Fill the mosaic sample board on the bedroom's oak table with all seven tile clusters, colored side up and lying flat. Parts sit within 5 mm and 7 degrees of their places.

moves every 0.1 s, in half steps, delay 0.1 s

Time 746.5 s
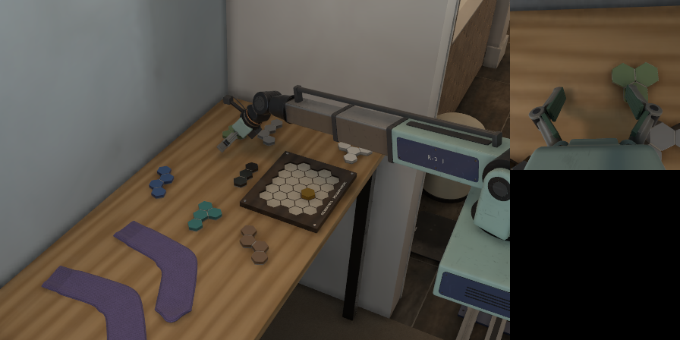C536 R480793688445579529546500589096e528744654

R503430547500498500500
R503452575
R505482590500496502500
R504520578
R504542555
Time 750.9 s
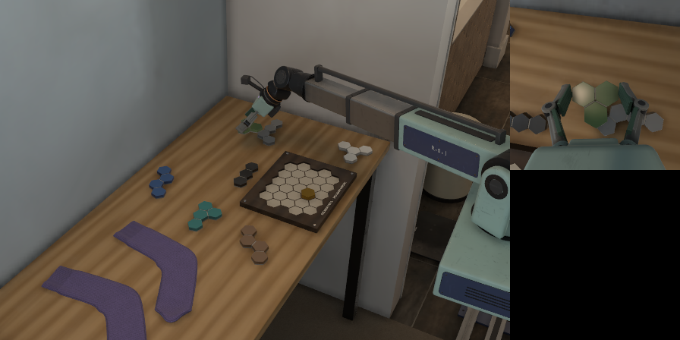C536 R495779692440578517528500596077e542732664

R597492393500456500500
R599496396500456500500
R597498393498456500500
R599500396498458500500
R599500396498458500500
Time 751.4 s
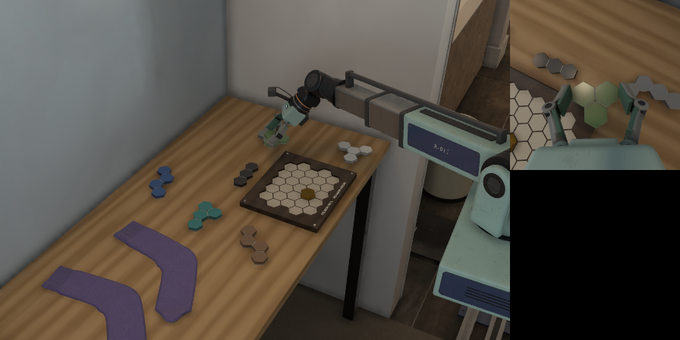C536 R515778671438578499498500600077e562730652

R599502394500458500500
R601504394500456500500
R599508394500456500500
R599510396498456498500
R596514399498458498500
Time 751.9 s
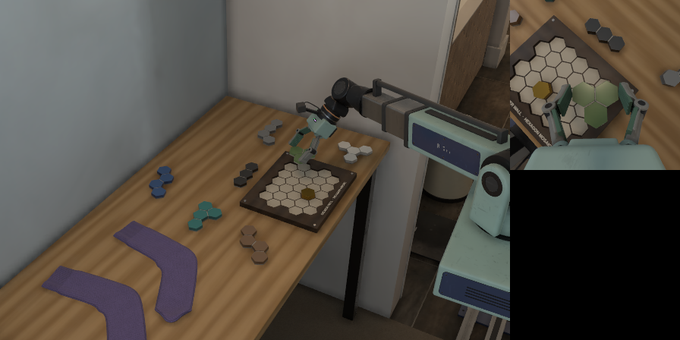C536 R535779649440578481469500595077e580730640

R589520406498462498500
R569532430500470500500
R545538454500480500500
R522530477
hold
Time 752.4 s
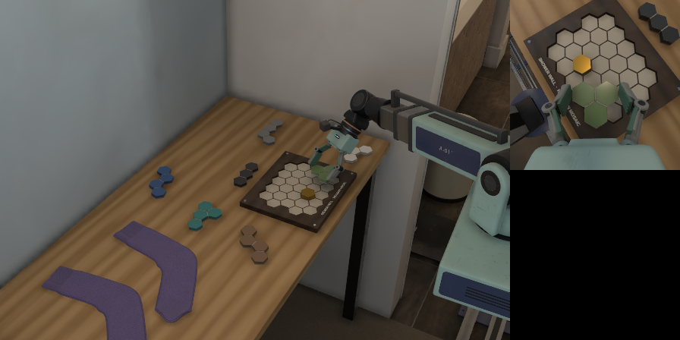C536 R549784634446578468449500586077e591733631

hold
hold
hold
R500500500
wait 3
R502502502
R504506503
R503510505
R504512503
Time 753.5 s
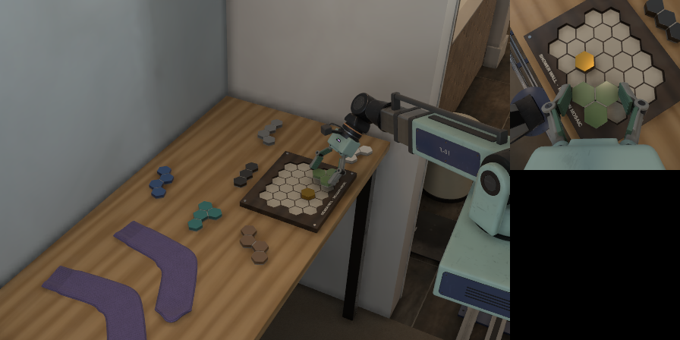C536 R550786633447578467448500585077e592735631

R502512502
R502512500
R500512500
R500512500
R500512500
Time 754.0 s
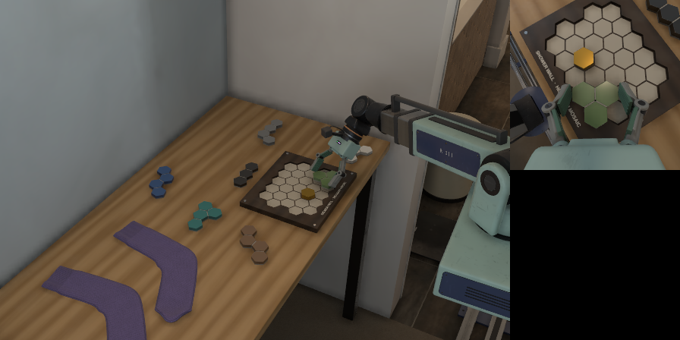C536 R551788634447578467448500585077e592738631

R500512500
R500510500
hold
hold
hold
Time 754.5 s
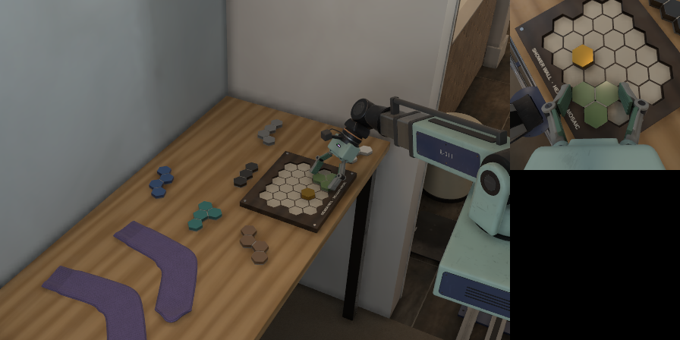C536 R550791634447578467448500585077e592739631

R500502500500500500510
R500502500500500500509
hold
hold
hold
hold
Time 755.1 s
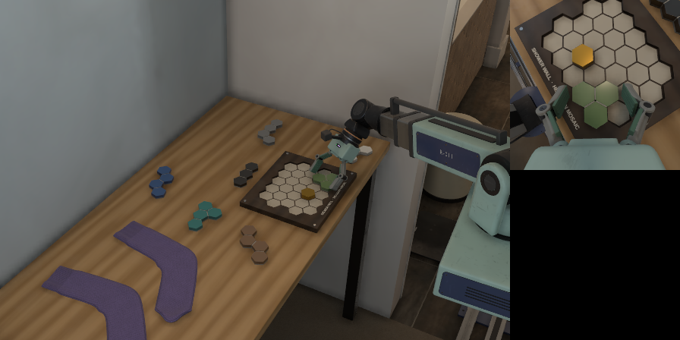C536 R550791634447578467448500585086e592740631

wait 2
R500480500
R503458505500502500500
R515438520500514500500
R530432539500526500500
R544446557500540500500
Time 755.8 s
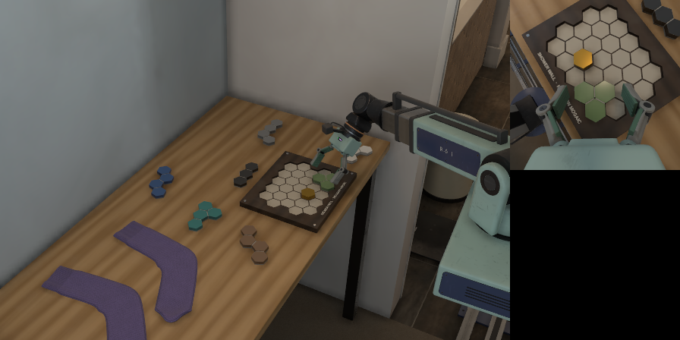C536 R552784635446578469451500587086e593735631

R552466569500548500507
R555486575500552500500
R559496578500552500500
R559502578500552500500
R559506578500552500500
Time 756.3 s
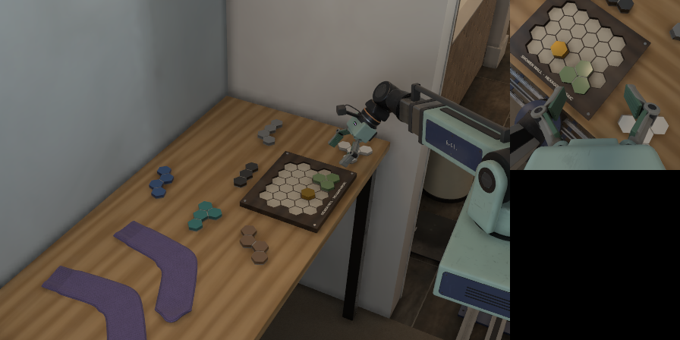C536 R562779649439578488482501598093e604729633

R559508578500554498500
R559510578502554498500
R557512577502552498500
R556514573502548498500
R547516562500540498500
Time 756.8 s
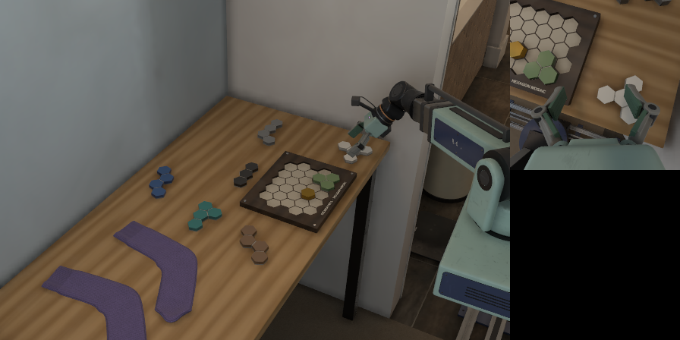C536 R574781665439578511518500598093e615730635

R536516546500532500500
R520514527
R510508514
hold
hold
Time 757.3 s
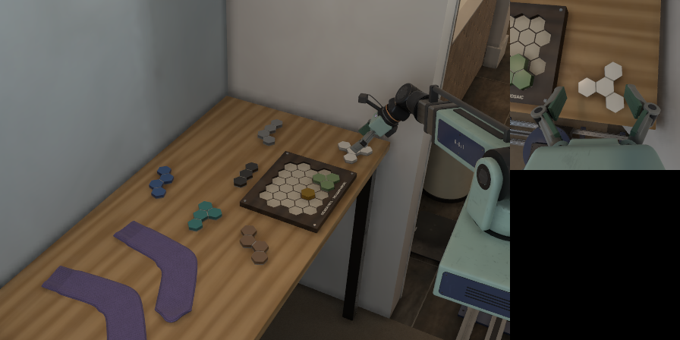C536 R580783673442578521535500594093e618733637

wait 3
R491510503
R483522506
R479538507
R481546507
R487544504
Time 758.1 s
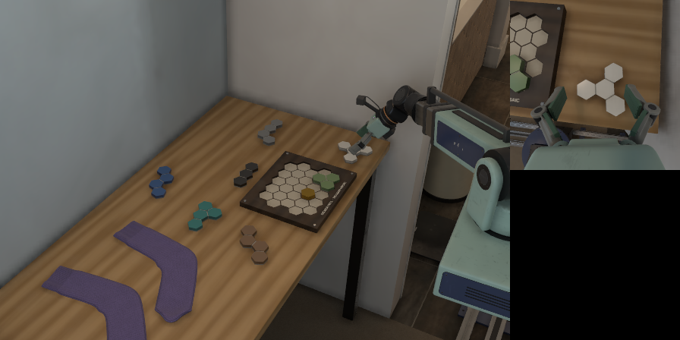C536 R578786673442579521535500594093e617735638

R493538503
R498530502
R500524500
hold
hold
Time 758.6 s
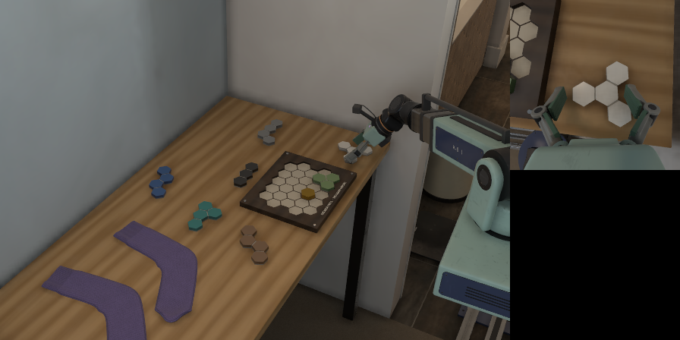C536 R576793674442578521535500594093e616742639

hold
hold
R500500500500500498473
hold
hold
hold
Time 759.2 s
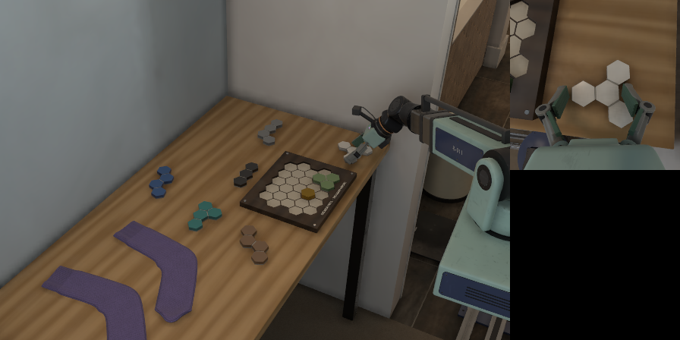C536 R576794674442579522535500594078e615742639

hold
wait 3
R500482500
R496462497
R485436481500492500500
R470422461500482500500
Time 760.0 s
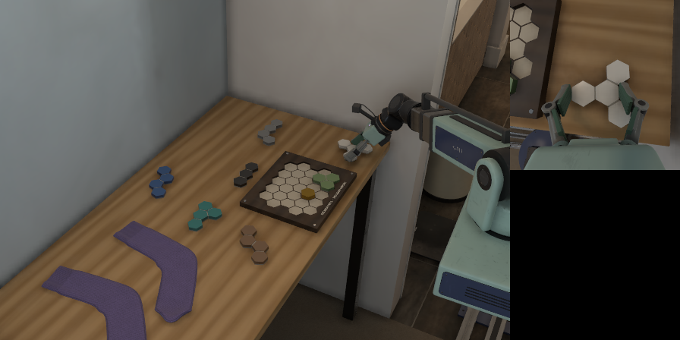C536 R576791674443579521535500594077e615740639

R449428434500470502500
R432446413500460502500
R421466397500454502500
R415480392500452500500
R416488390500452500500
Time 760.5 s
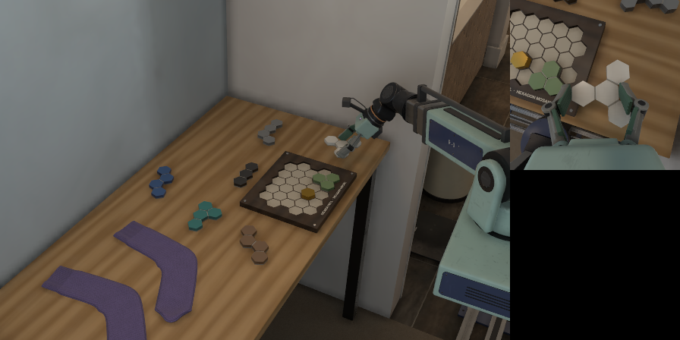C536 R565779659439579508512500599077e609730633

R416494390500450500500
R416500390500450502500
R415502392500450502500
R415504392500450502500
R417508392500452500500
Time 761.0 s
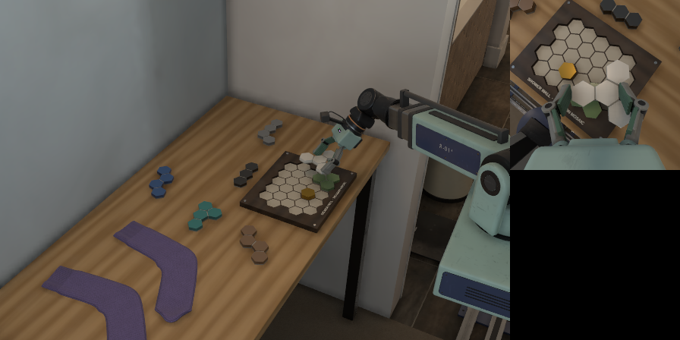C536 R547779637440579487478500598077e595729624

R421514395500452500500
R426522402500456500500
R444532427500466500500
R464538454498478500500
R483532477
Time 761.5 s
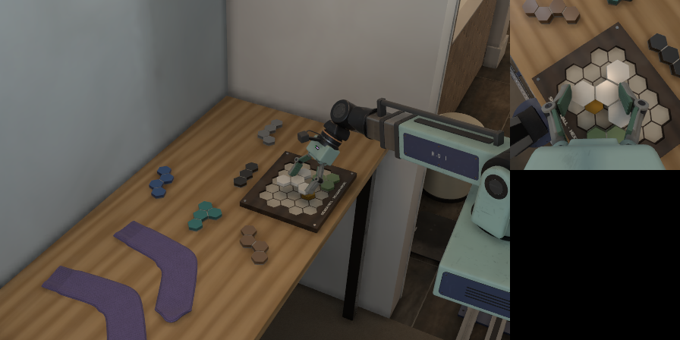C536 R533783618447579470450499587077e579731616

hold
R498506498
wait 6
R500502500
R502506502
R502510502
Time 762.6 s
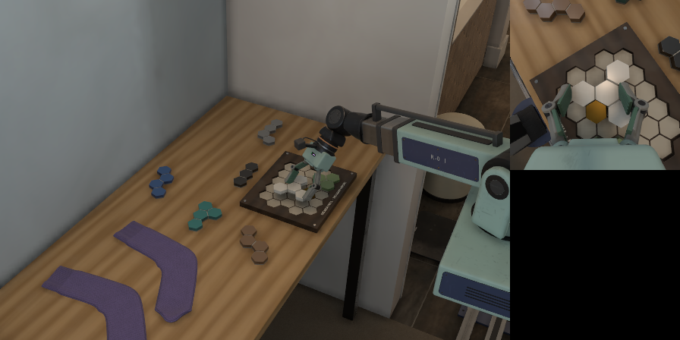C536 R531786616448579468448500585077e576735616

R502512502
R500512500
R500512500
R500512500
R500512500
